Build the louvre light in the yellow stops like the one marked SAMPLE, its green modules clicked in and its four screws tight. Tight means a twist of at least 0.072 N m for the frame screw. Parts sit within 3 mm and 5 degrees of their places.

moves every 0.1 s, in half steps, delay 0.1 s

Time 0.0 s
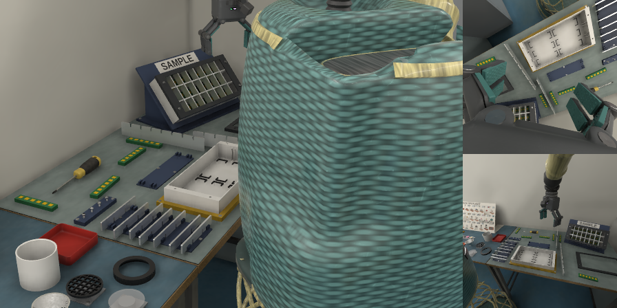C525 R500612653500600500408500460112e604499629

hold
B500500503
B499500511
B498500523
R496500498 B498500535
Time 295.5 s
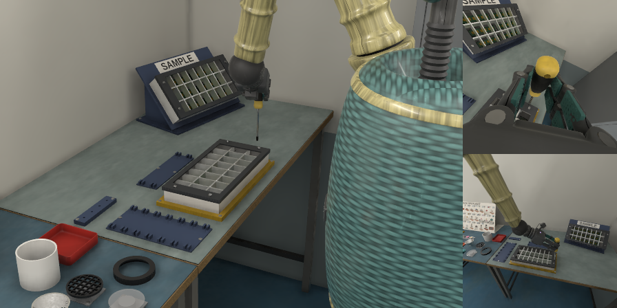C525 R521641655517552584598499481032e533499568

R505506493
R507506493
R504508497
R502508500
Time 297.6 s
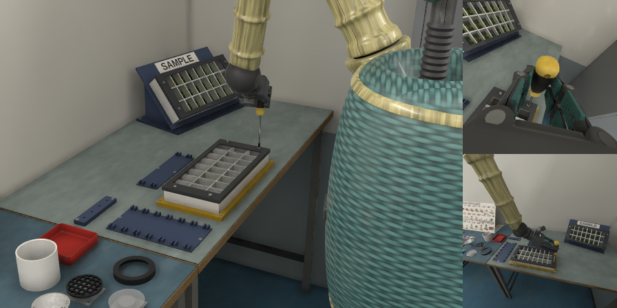C525 R522645655526553581595499469032e526504569

R496504501502536500500
R498504504500538500500
R498504504500538502500e491516537
R498504504502536502500
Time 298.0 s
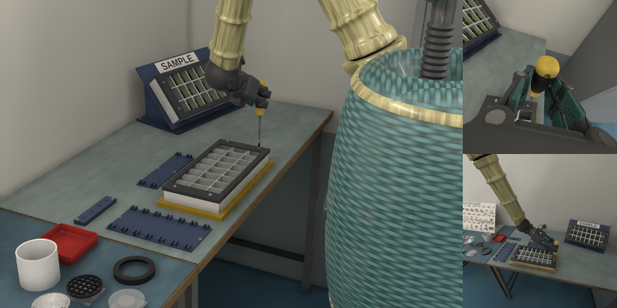C525 R521646655551552568581499441032e522507573

R497502506502536502500
R497502506500538502500
R497502506500538500500e496520546
R499502506502538500500
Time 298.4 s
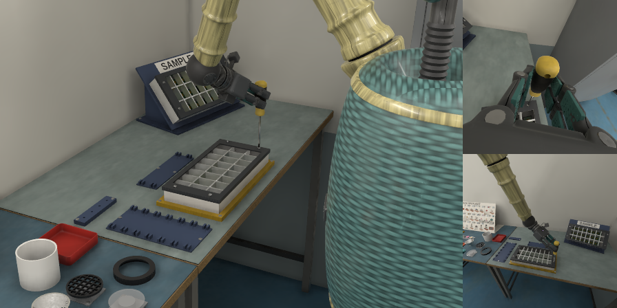C525 R520646656569552551561498421032e520511582

R499502506504538502500
R500502504504536500500
R501502504504528500500
R501502504504520500500
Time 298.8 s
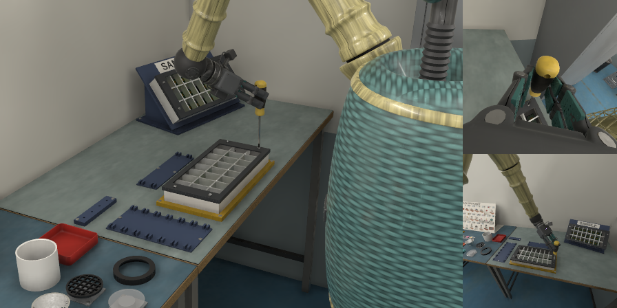C525 R519646657579552534541498409032e519515590

R504502502504514500500
R502502502504514500500e502506518
R500500500500498500500e500500498
R500500500
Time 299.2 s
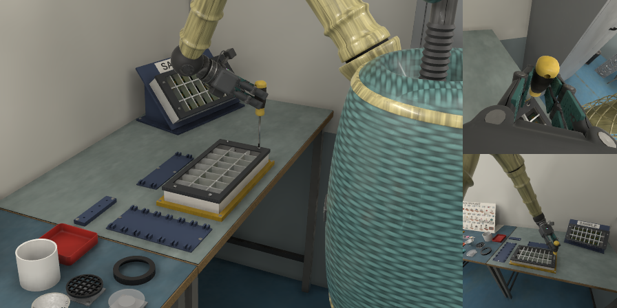C525 R519646657581552526532498405032e519516592

hold
hold
hold
R500500502500510500500
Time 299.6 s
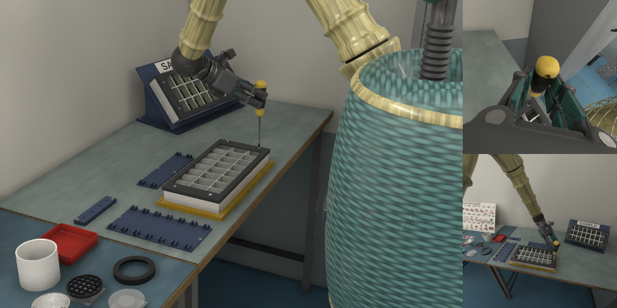C525 R519646657580552529535498406032e519516591

R500500502500518500500
R500502504500522500500
R500502502502522500500
R502502500502518500500
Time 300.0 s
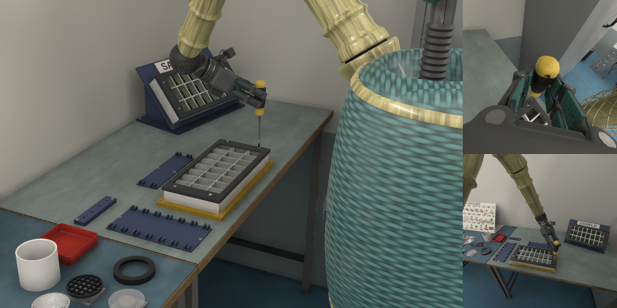C525 R519646658583552518522497403032e518519595

R500502500502512500500
R500498498500496500500
hold
R500498498
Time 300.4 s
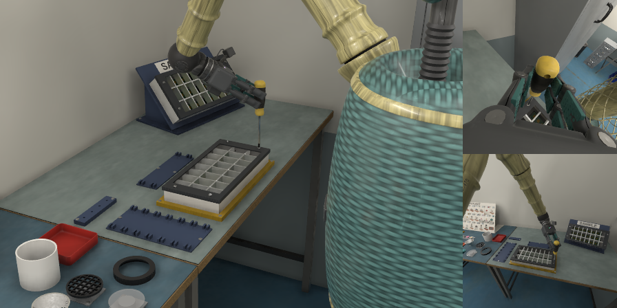C525 R519646658584552516520498402032e518519595

hold
hold
R498482502
R489466505500498500500
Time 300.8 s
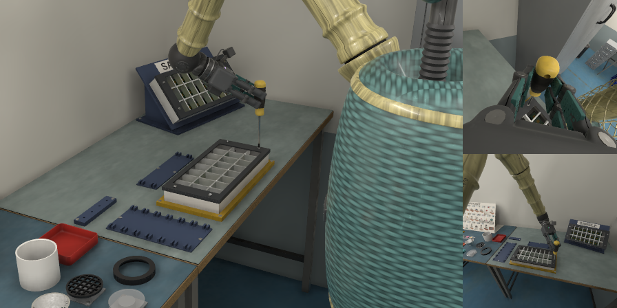C525 R519645658584552516520497402032e518518595

R461474519500492500500
R435490538502486500500
R419498548502484500500e472526511
R424496545502486500500
